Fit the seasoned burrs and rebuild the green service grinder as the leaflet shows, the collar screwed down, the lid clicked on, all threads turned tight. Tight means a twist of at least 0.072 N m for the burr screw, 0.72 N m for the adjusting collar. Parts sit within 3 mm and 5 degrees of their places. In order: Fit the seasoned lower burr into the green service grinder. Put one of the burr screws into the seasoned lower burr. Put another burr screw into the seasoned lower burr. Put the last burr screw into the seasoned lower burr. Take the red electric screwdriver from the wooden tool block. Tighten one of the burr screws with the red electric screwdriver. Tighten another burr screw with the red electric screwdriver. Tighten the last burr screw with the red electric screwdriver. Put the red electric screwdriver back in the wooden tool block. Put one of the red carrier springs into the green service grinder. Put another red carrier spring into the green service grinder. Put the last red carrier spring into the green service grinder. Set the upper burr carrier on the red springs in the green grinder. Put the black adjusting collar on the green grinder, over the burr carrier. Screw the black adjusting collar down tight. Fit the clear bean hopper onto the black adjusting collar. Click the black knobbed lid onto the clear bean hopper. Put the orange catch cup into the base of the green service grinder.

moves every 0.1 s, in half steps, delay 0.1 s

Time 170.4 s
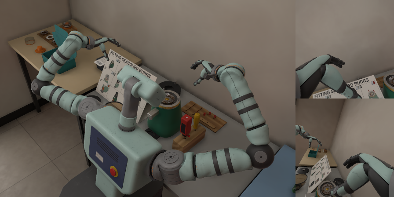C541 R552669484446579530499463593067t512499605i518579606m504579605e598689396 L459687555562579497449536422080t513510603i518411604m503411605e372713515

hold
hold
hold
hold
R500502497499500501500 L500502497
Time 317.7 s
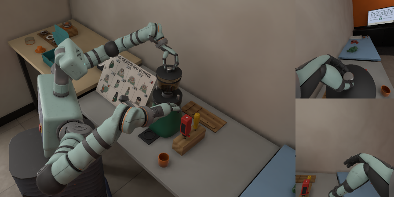C541 R518666424523578558592463513075t513495605i518583606m503584606e431681367 L530697535492580440402503517021t513479605i518445605m504446606e452703588

L497514503
L496510501498500499500
L496506501
L497504501
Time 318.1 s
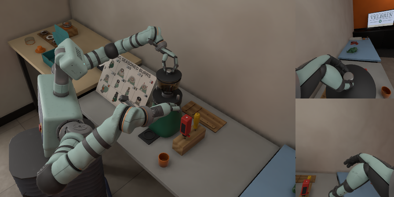C541 R518666423523578558592463513075t513495605i518583606m503584606e431681367 L530700535493578438402505517021t513479605i518445605m504446606e451706589

L497504501
L497506501
L497506503t501484496i500511497m500507497
L497508503t501482495i500512497m500508497
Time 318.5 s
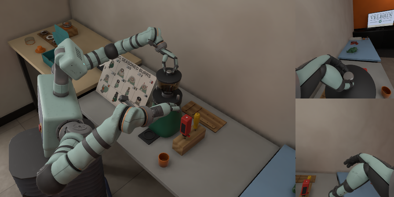C541 R518666423523578558592463513075t513495605i518583606m503584606e431681367 L530701535493578438402505517021t514479605i518444605m504446606e451706590

L497510501t501480494i499514496
L497512501
Lm500508496
Lt499480494i499515495
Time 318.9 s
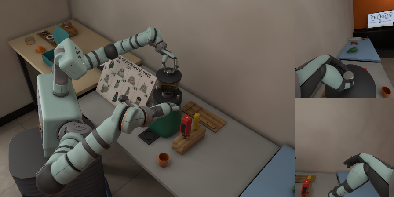C541 R518666423523578558592463513075t513495605i518583606m503584606e431681367 L530702535493578438402505517020t515478604i519444606m503446605e451707590

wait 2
L497514501
L497518501
L500522500
L500526500
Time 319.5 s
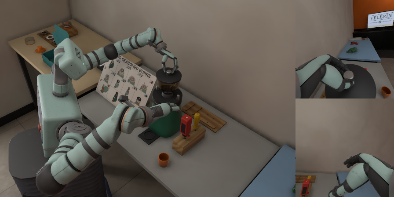C541 R518666423523578558592463513075t513495605i518583606m503584606e431681367 L530702535493578438402506517020t516478604i519444606m503446604e451707590

L500528500
L500528500
hold
L499528502
L499530502
hold
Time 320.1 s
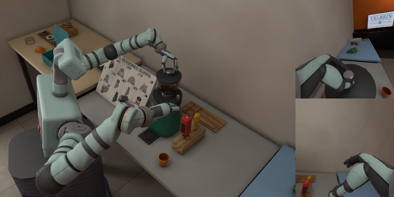C541 R518666423523578558592463513075t513495605i518583606m503584606e432681367 L530702535494578437402507517020t516477604i519444606m504446604e451708590

hold
L501500503t499485496i498511497m500506500
L499500502t500495499i499504499m500502500
Lt500500499i500499500m500499499
L496502501t500501500i501498500m500498499
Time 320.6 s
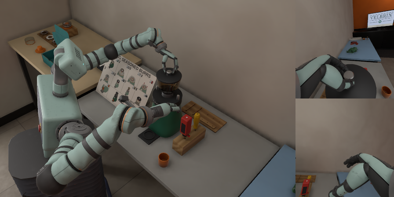C541 R518666423523578558592463513075t513495605i518583606m503584606e432681367 L530702535493578438402505518021t516478605i518444606m504446605e451707590

L496500499i501498500m500497500
L498496499t499501500i500498500m500497500
L498492499t499505500i500494500m500492501
L496490501t498512500i499489500m500487502
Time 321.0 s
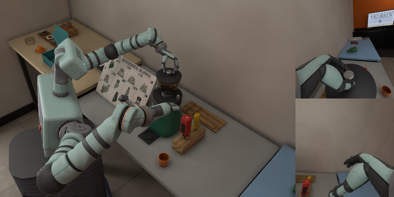C541 R518666424523578558592463513075t513495605i518583606m503584606e431681367 L530702535493578438402505517026t516481604i519440606m504443604e451707590

Lt497512500
Lt498507500
L497498501t499502500
hold
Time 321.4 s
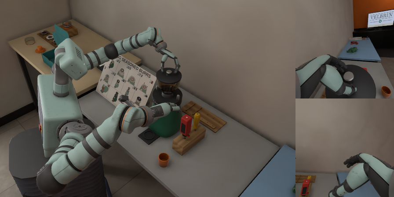C541 R518666423523578558592463513075t513495605i518583606m503584606e431681367 L530701535493578438402505517048t513492605i518430606m504431605e451706590

L497494503
L496474511
L495454522499500497500
L487450529498498493500m499499500
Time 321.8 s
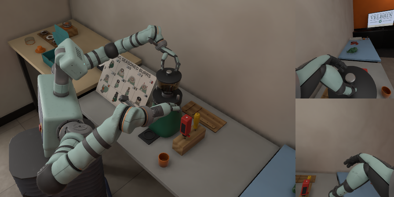C541 R518666423523578558592463513075t513495605i518583606m503584606e431681367 L530698537493578438402505517048t513492605i518430606m504431605e451705589

L473462540500496492500
L451488556500494492500
L432512571500492492500
L424522577502492492500
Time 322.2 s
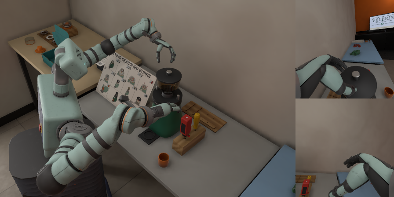C541 R518666423523578558592463513075t513495605i518583606m503584606e431681367 L521693549502579438402512513049t513492605i518430606m503430605e441706601

L420524575502494492500
L418522573502496492500
L419522571502496494500
L419520571502494494500
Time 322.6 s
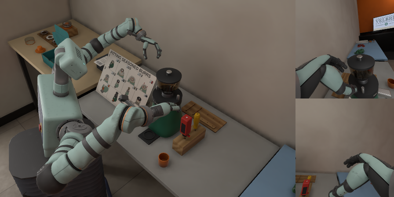C541 R518666424523578558592463513075t513495605i518583606m503584606e431682367 L506698563509579440402518508049t513492605i518430606m503430605e426711611

L419518571504494495500
L417518570504496495500
L415516572502496494500
L413514569502494494500e390510510
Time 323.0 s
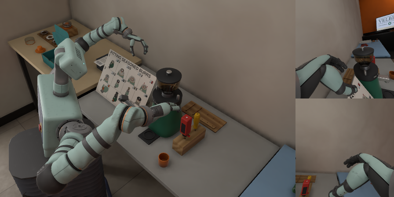C541 R518666424523578558592463513075t513495605i518583606m503584606e431681367 L489702579516580442403523504049t513492605i518430606m503430605e403714619

L414510567502494494500
L414508567502496494500
L413506565504496495500e425536491
L411504564504494495500
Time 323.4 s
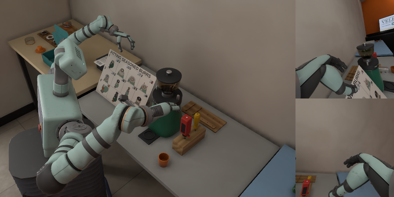C541 R518666424523578558592463513075t513495605i518583606m503584606e432682367 L471704594523580444404528500049t513492605i518430606m503430605e379716620

L411502564502494494500
L419500558502494494500
L428498551502494494500
L442496538502494494500
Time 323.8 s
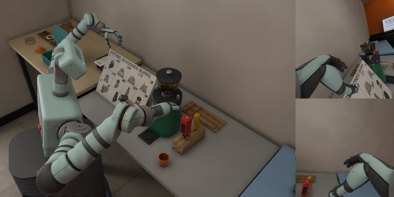C541 R518666424523578558592463513075t513495605i518583606m503584606e432681367 L451705608532579447406534495049t513492605i518430606m503430605e366730616

L456494526504494495500
L475496513
hold
L498498499500500500500
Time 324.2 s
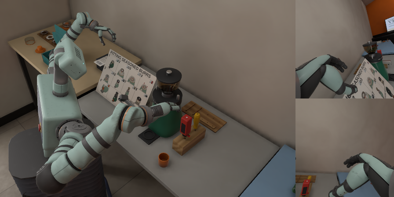C541 R518666424523578558592463513075t513495605i518583606m503584606e432681367 L445705612535579449407536493049t513492605i518430606m503430605e363732615

hold
R498492499t500498500i500502500m500502500
R502470501497494495500e535508496
R507446504493488489500e564510497 L498496499
R522436515490484484500e588504507
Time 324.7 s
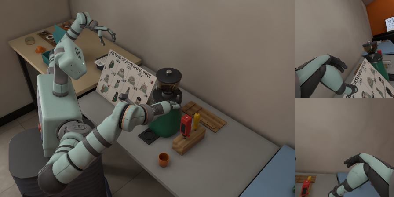C541 R518663424523578558591462515079t513494604i518585606m503585606e435682367 L445705612535579449407537493049t513492605i518430606m503430605e363732615

R534438525488478479500e608508517
R540456532487476475500
R544476535487476475500
R542492534487476475500
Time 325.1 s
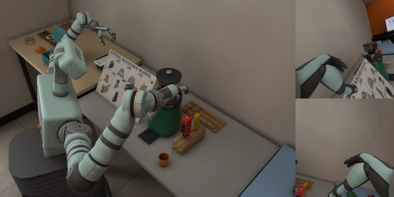C541 R526652429526580554581452533079t513493604i518585606m503585606e456684370 L446705612535579449407536493049t513492605i518430606m503430605e363732615

R538506533489476476500
R532518533487474475500
R530528532486474477500
R528540532486476477500
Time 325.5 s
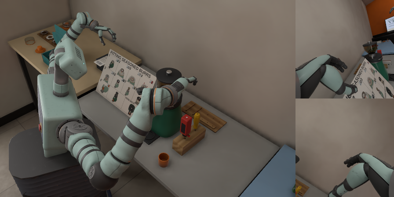C541 R535654438531580551560442555079t513493604i518585606m503585606e471688375 L445704612535579449407537493049t513492605i518430606m503430605e363732615

R524548531486476477500 L498498499
R518554529486476477500
R513560527487476475500
R507568525486474477500e502522494
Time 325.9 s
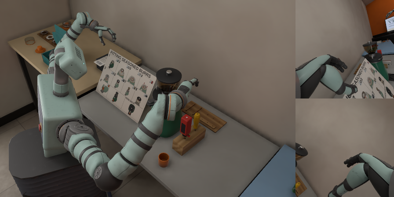C541 R541666445536580549538440570079t513493604i518585606m503585606e471691374 L445705612535579449407536493049t513492605i518430606m503430605e363732615

R501572523486474477500e514538496
R499578523486474477500e524562497
R494586519486476477500e526576498
R489592515486476477500
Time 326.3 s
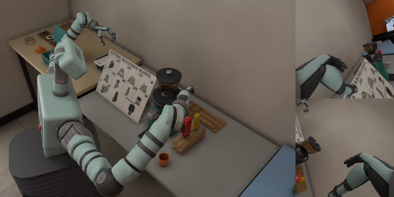C541 R542682450541578548513443581079t513493604i518585606m503585606e475703373 L445705612535579449407537493049t513492605i518430606m503430605e363732615

R485594514486474477500
R479596514486474479500
R475598513486476479500
R472598510486476479500
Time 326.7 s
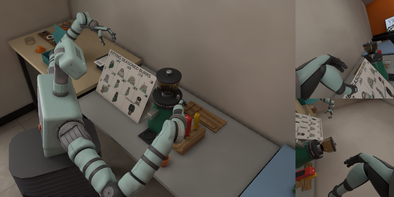C541 R539704454546575548488452587079t513493604i518585606m503585606e476721373 L445704612535579449407536493049t513492605i518430606m503430605e363732615

R468598509488476479500
R467596506487478481500
R465598504487480481500
R461596503487480481500
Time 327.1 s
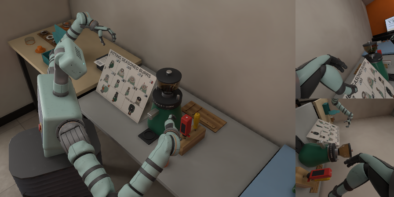C541 R533723456549572549468462587079t513493604i518585606m503585606e473734373 L445705612535579449407536493049t513492605i518430606m503430605e363732615

R460594502489478482500
R460594500488478484500
R461596498488480484500
R459594498489480482500
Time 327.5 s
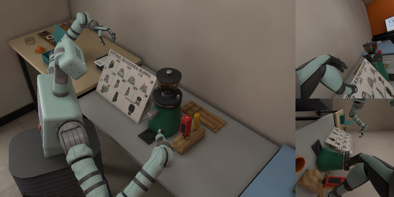C541 R524748456552568551448478583079t513493604i518585606m503585606e463752374 L445704612535579449407536493049t513492605i518430606m503430605e363732615

R459592496487480481500
R461584496488482484500
R468576496490484484500
R478560497492486487500
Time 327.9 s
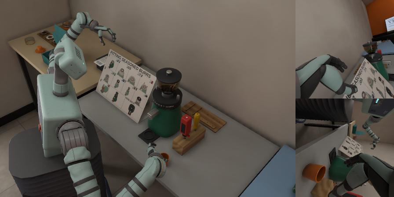C541 R516768456554565553435492575079t513493604i518585606m503585606e453762376 L445704612535579449407536493049t513492605i518430606m503430605e363732615

R486542498493488489500
R492522498495492494500
hold
hold
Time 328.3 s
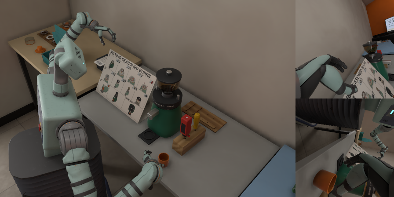C541 R513776456554564555429500570079t513493604i518585606m503585606e450764377 L445705612535579449407536493049t513492605i518430606m503430605e363732615

hold
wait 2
R501498496
hold
hold
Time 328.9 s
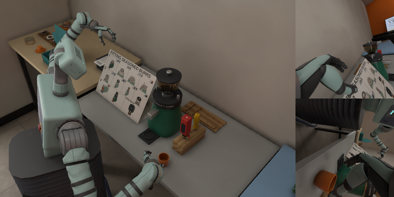C541 R514776455554564555429500570079t513493604i518585606m503585606e451764377 L445705612535579449407536493049t513492605i518430606m503430605e363732615

hold
R510510509
R521522521498500499500
R524526524
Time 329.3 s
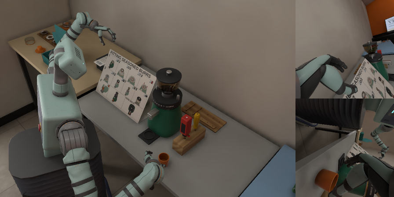C541 R515778457554564555429500570079t513493604i518585606m503585606e452765378 L445704612535579449407537493049t513492605i518430606m503430605e363732615

R524526522
R521522521
R517520518
R516518516
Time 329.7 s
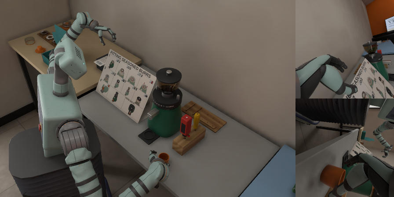C541 R521785463554564554429500570079t513493604i518585606m503585606e457769385 L445705612535579449407536493049t513492605i518430606m503430605e363732615

R512514514
R508508507
hold
hold
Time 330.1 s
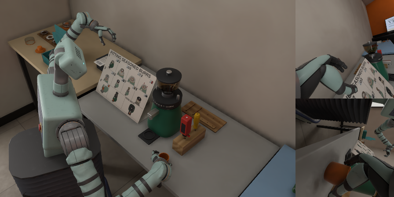C541 R524787465554564554429500570079t513493604i518585606m503585606e459770387 L445705612535579449407536493049t513492605i518430606m503430605e363732615

R496496499
hold
Rt500503500m500499500
Rt500505500i500498500m500496500
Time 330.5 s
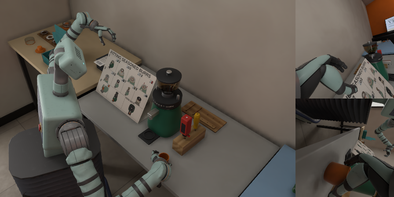C541 R523787465554564554429501570078t513494605i518585606m503585606e459770387 L445705612535579449407536493049t513492605i518430606m503430605e363732615

hold
Rt500504500i500497500m500496500
Rt500504500i500497500m500496500
Rt500505500i500497500m500496500
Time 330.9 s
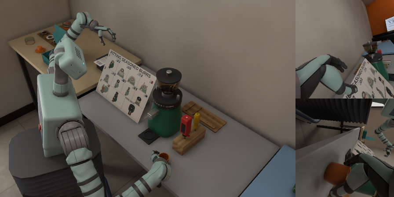C541 R523787465554564554429501570068t513500605i518581606m503580606e459770387 L445705612535579449407537493049t513492605i518430606m503430605e363732615

Rt500504500i500497500m500496500
Rt500504500m500496500
Rt500504500i500497500m500496500
Rt500504500m500495500
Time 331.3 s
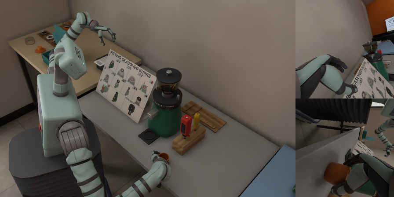C541 R523787465554564554429501570060t513504605i518578606m503576606e459770387 L445705612535579449407536493049t513492605i518430606m503430605e363732615

Rt500504500i500498500m500495500
Rt500504500i500498500m500495500
Rt500504500i500498500m500495500
Rt500499500i500498500m500500499
Ri500497500
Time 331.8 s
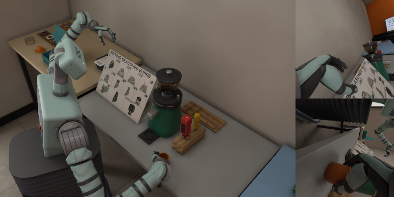C541 R523787465554564554429501570052t513508605i518575606m503571606e459770387 L445705612535579449407536493049t513492605i518430606m503430605e363732615

hold
Ri500498499
Ri500497499
Ri500496500
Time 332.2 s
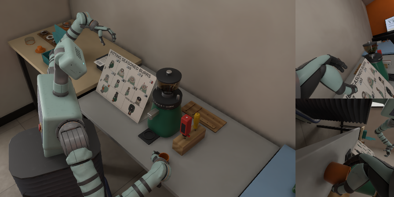C541 R523787465554564554429501570052t513507605i518572605m503571605e459770387 L445705612535579449407536493049t513492605i518430606m503430605e363732615

Ri500499500
Rt500506500i500498500m500499500
Rt500510500i500495500m500497500
hold
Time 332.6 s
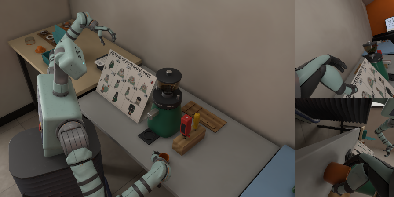C541 R523787465554564554429501570051t513508605i518571605m503571605e459770387 L445705612535579449407536493049t513492605i518430606m503430605e363732615

Ri499493500m500497500
hold
hold
R499480497
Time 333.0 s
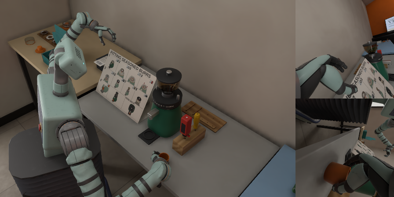C541 R523787465554564554429501570049t513508605i518570605m503570605e459770387 L445705612535579449407536493049t513492605i518430606m503430605e363732615

R497464501
R484468518500496500500
R467480538500490500500
R450486558500486500500
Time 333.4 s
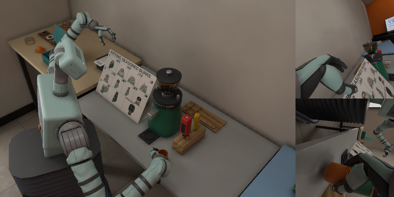C541 R521782468553565555428501569049t513508605i518570605m503570605e460768386 L445704612535579449407536493049t513492605i518430606m503430605e363732615

R440488571502486501500
R437488575502486501500
R435486574500486500500
R434480571500484500500e523516539
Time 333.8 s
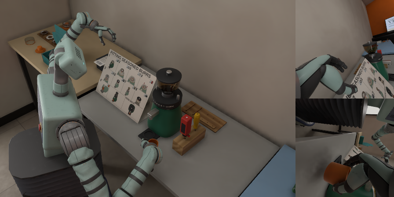C541 R508780483547565560421500561049t513508605i518570605m503570605e463770390 L445705612535579449407536493049t513492605i518430606m503430605e363732615

R437478568502484501500e524516545
R450484560502486501500e525512541
R466490548502486501500e523508539
R494502538
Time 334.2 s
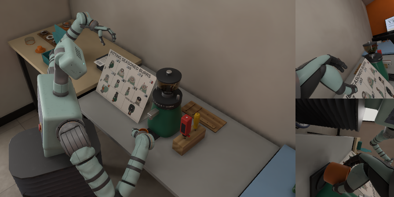C541 R496777498540565565415500552049t513508605i518570605m503570605e468773399 L445705613535579449407536493049t513492605i518430606m503430605e363732615

R521510532
R533514529
R533514529
R529512528
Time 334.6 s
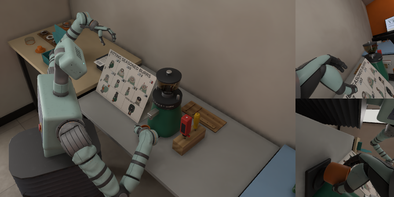C541 R501780507538564566413500550049t513508605i518570605m503570605e473774408 L445705613535579449407536493049t513492605i518430606m503430605e363732615

R526510523
R515504511
hold
hold
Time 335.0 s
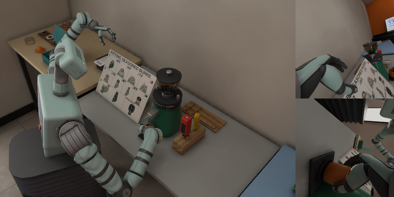C541 R505782510538564566413500550049t513508605i518570605m503570605e475775412 L445705613535579449407536493049t513492605i518430606m503430605e363732615

hold
hold
R499502497499500502500
R497508495499500504500
R497508495
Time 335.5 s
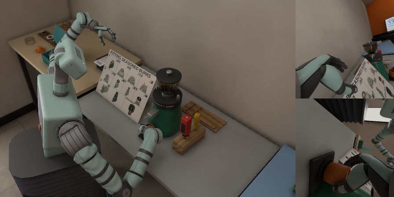C541 R505782510538565566413500550049t513508605i518570605m503570605e475775412 L445705613535579449407537493049t513492605i518430606m503430605e363732615

R499506496
R499506497
R499504497
R499502497
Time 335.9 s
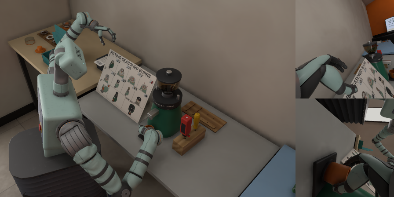C541 R505785510537565566414499550049t513508605i518570605m503570605e474775412 L445705613535579449407537493049t513492605i518430606m503430605e363732615

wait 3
Rt501504500i500497500m500499500
Rt501500500i500499500m500499500
Rt500499500i500501500m500501500
Rt500498500i500502500m500502500
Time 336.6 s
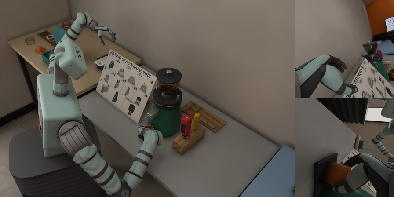C541 R505785510537565566413499550050t512508605i517570606m503570605e474775412 L445705613535579449407537493049t513492605i518430606m503430605e363732615

Rt500498500i500502500m500503500
Rt500497500i500503500m500503500
Rt500492500i500508500m500508500
Rt501490500i500510500m500510500
hold
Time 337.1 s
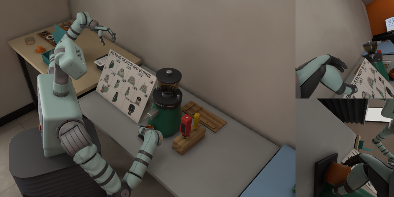C541 R505785510537565566414499550064t512501605i518578606m503577605e474775412 L445705613535579449407537493049t513492605i518430606m503430605e363732615

hold
hold
hold
R483490480
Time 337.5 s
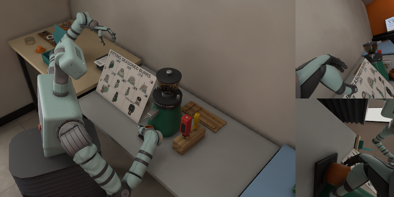C541 R505785510537565566413499550075t513495605i518583606m503583605e474775412 L445705613535579449407537493049t513492605i518430606m503430605e363732615

R468482463e481500467
R462478453e477498459
R462478455501500503500e478494457
R470478463499504510500e488490465
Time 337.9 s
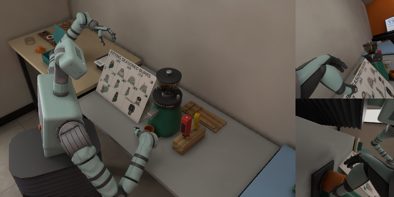C541 R498781502538565566414499550075t513495605i518583606m503583605e470775405 L445705612535579449407537493049t513492605i518430606m503430605e363732615

R481476473497508516500
R493470481497512522500
R500466485497516529500
R503464484497518530500
